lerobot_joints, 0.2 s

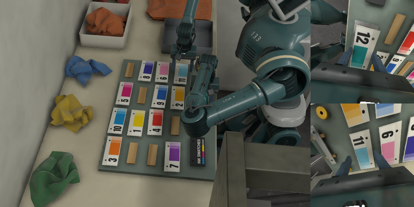R joints 96 48 -125 122 -103 62 -9, 349 -196 66, -1 0 -100, 100 -8 -1, 66. L joints 71 24 -94 128 69 -92 10, 274 42 102, 1 1 -100, 100 -6 1, 57. Torso joints 429. Base. Camera 439 1241 1334, 1 -69 -72, -100 -4 2
{"right_j1.pos": 96.3, "right_j2.pos": 47.9, "right_j3.pos": -124.8, "right_j4.pos": 122.3, "right_j5.pos": -102.8, "right_j6.pos": 62.4, "right_j7.pos": -9.2, "right_grip.pos": 60, "left_j1.pos": 71.2, "left_j2.pos": 23.8, "left_j3.pos": -93.9, "left_j4.pos": 127.6, "left_j5.pos": 68.8, "left_j6.pos": -92.0, "left_j7.pos": 10.5, "left_grip.pos": 52, "t1.pos": 429.1, "forward.pos": 0.0, "left.pos": 0.0, "turn_left.pos": 0.0}

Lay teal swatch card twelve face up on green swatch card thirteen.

{"right_j1.pos": 96.3, "right_j2.pos": 47.9, "right_j3.pos": -124.8, "right_j4.pos": 122.3, "right_j5.pos": -102.8, "right_j6.pos": 62.4, "right_j7.pos": -9.2, "right_grip.pos": 60, "left_j1.pos": 70.7, "left_j2.pos": 23.9, "left_j3.pos": -94.6, "left_j4.pos": 127.2, "left_j5.pos": 67.9, "left_j6.pos": -91.5, "left_j7.pos": 10.2, "left_grip.pos": 47, "t1.pos": 429.1, "forward.pos": -0.2, "left.pos": 0.0, "turn_left.pos": 0.0}
